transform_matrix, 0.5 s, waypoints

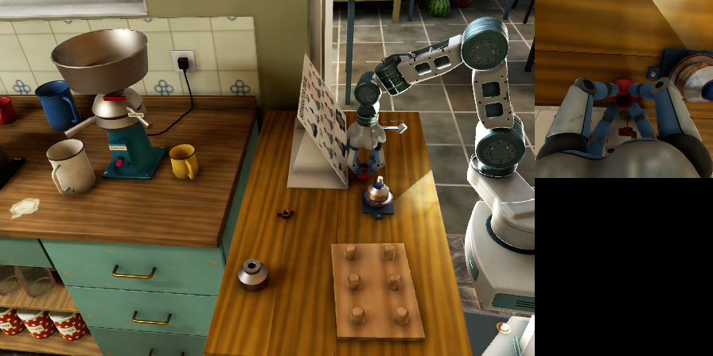R 456 -200 903, 0 0 -100, 61 79 0, 29, tips 0 -25 157, 24 0 156, 0 23 157, -24 0 157. Base. Camera 441 922 1769, 21 -75 -63, -97 -22 -7
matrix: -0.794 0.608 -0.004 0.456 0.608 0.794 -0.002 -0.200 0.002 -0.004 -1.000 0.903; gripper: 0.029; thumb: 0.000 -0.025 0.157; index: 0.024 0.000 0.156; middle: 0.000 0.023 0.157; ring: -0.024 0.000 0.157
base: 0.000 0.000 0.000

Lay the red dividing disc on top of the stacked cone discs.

matrix: -0.794 0.608 -0.005 0.434 0.608 0.794 -0.002 -0.150 0.003 -0.004 -1.000 0.981; gripper: 0.014; thumb: 0.000 -0.018 0.155; index: 0.014 0.000 0.152; middle: 0.000 0.012 0.152; ring: -0.015 0.000 0.153
